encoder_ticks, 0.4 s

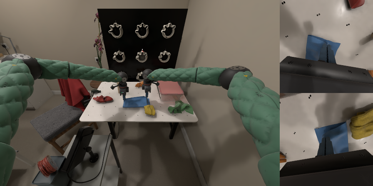R joints 91 24 -105 83 -87 75 144, 872 -33 68, -1 0 -100, -100 -9 1, 1. L joints 99 34 -118 92 -83 67 149, 843 167 55, -1 0 -100, 100 9 -1, 2. Torso joints 641. Base. Head 2 36. Camera 155 4 635, 80 3 -60, 4 -100 0
3083,2320,852,2995,1053,2905,3682,1,3175,2436,701,3092,1106,2805,3747,2,641,0,0,2048,2071,2459

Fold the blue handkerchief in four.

3074,2312,849,2974,1045,2898,3672,0,3167,2430,701,3080,1100,2797,3745,3,641,0,0,2048,2070,2457
